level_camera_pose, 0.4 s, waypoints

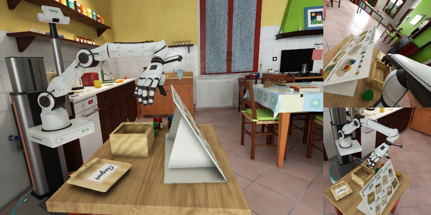R -29 177 897, -1 100 0, -32 0 -95, 136, tips 22 -48 152, 30 179 153, 6 179 154, -18 180 150, -43 176 121. Base. Camera 1122, -1 23 97, 100 6 0
R493544474499600500468500405136t500500500i500500500m500500500r500500500l500500500 B500500500

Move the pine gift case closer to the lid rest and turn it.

R478547458500600500480500402136t500505504i500496504m500497503r500497502l501497503
